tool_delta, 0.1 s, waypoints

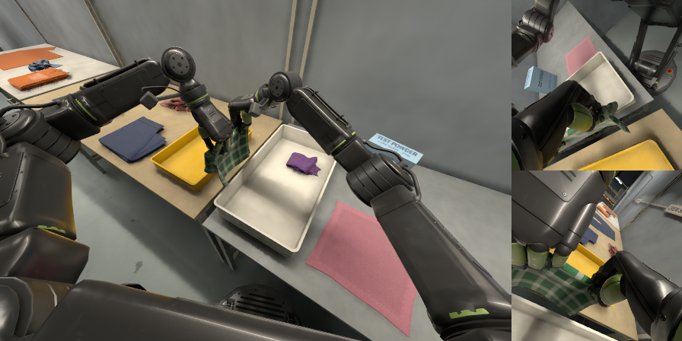R -63 344 493, -21 97 12, -83 -24 50, 1, tips 16 32 123, 21 47 125, 3 47 126, -12 47 122, -27 49 109. L -119 344 370, -15 98 10, -84 -18 52, 0, tips 13 -36 125, 21 -50 126, 2 -50 126, -13 -48 122, -27 -49 109. Base. Head 10 49. Camera 1414, 0 75 66, 100 0 0

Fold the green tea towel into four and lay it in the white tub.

R500500500500501500499t505541478i496476487m502489493r500500500l500500500 L500500500500500500500t509454474i497527486m504514491r500500499l500500500 B500501500 E499500
